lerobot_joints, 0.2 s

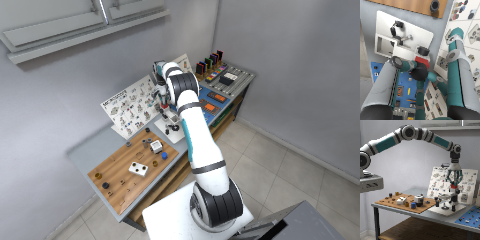R joints 11 57 57 0 67 11, 750 -127 205, -2 0 -100, 93 -37 -1, 34, tips 0 -25 146, 96 -31 143, 14 20 145, -15 21 146, -90 -30 144. Torso joints 721. Base. Camera 13 149 904, 58 -31 -75, -48 -88 0
{"j1.pos": 10.5, "j2.pos": 57.2, "j3.pos": 56.7, "j4.pos": -0.1, "j5.pos": 66.8, "j6.pos": 11.2, "grip.pos": 21, "thumb_x.pos": 0.0, "thumb_y.pos": -25.0, "thumb_z.pos": 145.9, "index_x.pos": 95.6, "index_y.pos": -30.9, "index_z.pos": 142.9, "middle_x.pos": 14.4, "middle_y.pos": 19.7, "middle_z.pos": 145.4, "ring_x.pos": -14.7, "ring_y.pos": 21.0, "ring_z.pos": 146.3, "little_x.pos": -90.3, "little_y.pos": -29.6, "little_z.pos": 144.5, "t1.pos": 720.7, "forward.pos": 0.0, "left.pos": 0.0, "turn_left.pos": 0.0}

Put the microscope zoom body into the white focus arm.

{"j1.pos": 10.7, "j2.pos": 57.1, "j3.pos": 56.9, "j4.pos": 0.0, "j5.pos": 66.8, "j6.pos": 24.0, "grip.pos": 12, "thumb_x.pos": 0.0, "thumb_y.pos": -11.2, "thumb_z.pos": 138.8, "index_x.pos": 100.0, "index_y.pos": -32.2, "index_z.pos": 139.6, "middle_x.pos": 6.2, "middle_y.pos": 10.0, "middle_z.pos": 139.8, "ring_x.pos": -9.0, "ring_y.pos": 7.4, "ring_z.pos": 140.2, "little_x.pos": -90.2, "little_y.pos": -29.5, "little_z.pos": 144.4, "t1.pos": 720.8, "forward.pos": 0.2, "left.pos": -0.1, "turn_left.pos": 0.0}
